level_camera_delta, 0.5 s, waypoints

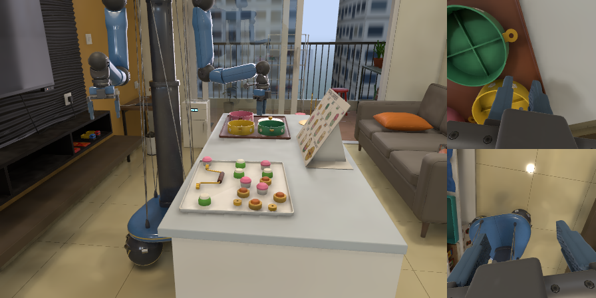R -504 336 1374, 1 100 -5, -98 0 -20, 94. L 193 404 1695, -1 100 -1, -58 -1 -81, 25. Base. Camera 1361, 0 34 94, 100 1 0

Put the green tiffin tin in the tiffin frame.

R500500500 L550551581501442500500 B500500500
